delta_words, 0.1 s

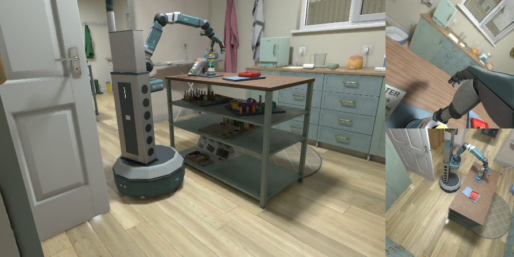R 198 38 2161, 0 100 0, 91 0 41, 77, tips 16 2 125, 21 94 126, 4 94 125. Base. Camera 1050, -1 30 95, 100 4 0

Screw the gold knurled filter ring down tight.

R away 1 tipaway 0 open 2t499498500i500501500m500500500 B500500500
